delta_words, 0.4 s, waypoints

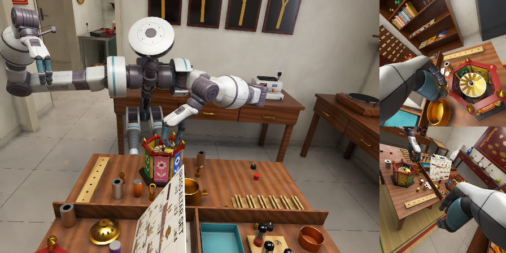R -584 321 999, 0 100 0, 58 0 -81, 24, tips 21 35 153, 30 80 155, 6 81 154. L -25 503 859, 1 100 0, 86 -1 51, 8, tips 22 -46 154, 31 -74 154, 5 -75 153. Base. Camera 1475, 4 44 90, 100 -8 0

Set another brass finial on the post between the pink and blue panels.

R right 1t501499500i500500500m500500500 L left 3 down 13 away 1 tipleft 1 close 8t499493498i500502499m500503499 B500500500
